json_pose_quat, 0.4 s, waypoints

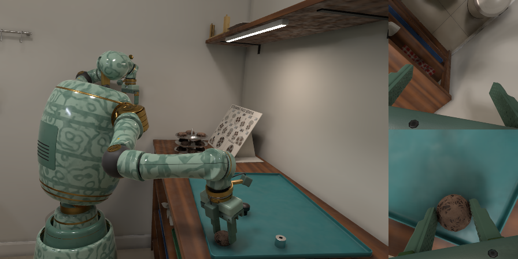R 73 -739 31, 25 -2 -97, -9 -100 0, 46. L 445 262 241, 0 0 -100, 0 100 0, 110. Base. Camera -511 -1144 450, 72 67 -19, 69 -72 6
{"right": {"position": [0.073, -0.739, 0.031], "rotation": [0.007, 0.991, -0.042, 0.125], "gripper": 0.046}, "left": {"position": [0.445, 0.262, 0.241], "rotation": [0.000, 0.000, -1.000, 0.000], "gripper": 0.110}, "base": [0.000, 0.000, 0.000]}

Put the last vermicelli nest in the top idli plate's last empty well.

{"right": {"position": [0.100, -0.714, 0.084], "rotation": [0.004, 0.991, -0.039, 0.126], "gripper": 0.043}}
